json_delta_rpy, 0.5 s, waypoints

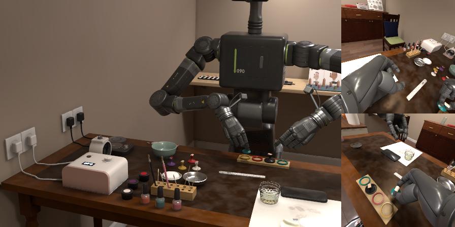R 339 46 79, -20 41 -89, 90 43 0, 0, tips 15 36 124, 17 56 125, 6 45 63, -10 42 56, -22 41 51. L 491 185 170, -18 -68 -71, -97 26 0, 19, tips 15 -23 124, 16 -71 126, 6 -43 74, -10 -40 66, -21 -38 59. Base. Camera 1889 291 662, -90 -33 -28, -35 94 0

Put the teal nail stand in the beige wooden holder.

{"right": {"position": {"x": -37.3, "y": 114.6, "z": -2.2}, "rotation": {"roll": 0.5, "pitch": -0.1, "yaw": 11.5}, "thumb": {"thumb_x": 0.7, "thumb_y": 9.7, "thumb_z": -3.0}, "index": {"index_x": 1.5, "index_y": -10.3, "index_z": -4.1}, "middle": {"middle_x": 0.0, "middle_y": 0.0, "middle_z": -0.1}, "ring": {"ring_x": -0.2, "ring_y": 0.3, "ring_z": -0.3}, "little": {"little_x": 0.4, "little_y": 0.0, "little_z": -0.1}}, "left": {"position": {"x": 0.4, "y": -0.4, "z": 0.3}, "thumb": {"thumb_x": 0.0, "thumb_y": 0.6, "thumb_z": 0.1}, "index": {"index_x": -0.1, "index_y": 0.2, "index_z": 0.0}, "middle": {"middle_x": -0.1, "middle_y": -0.1, "middle_z": 0.2}, "ring": {"ring_x": -0.1, "ring_y": 0.0, "ring_z": -0.4}, "little": {"little_x": 0.2, "little_y": 0.0, "little_z": 0.0}}, "base": {"forward": 0.0, "left": -0.4, "turn_left": 0.0}}
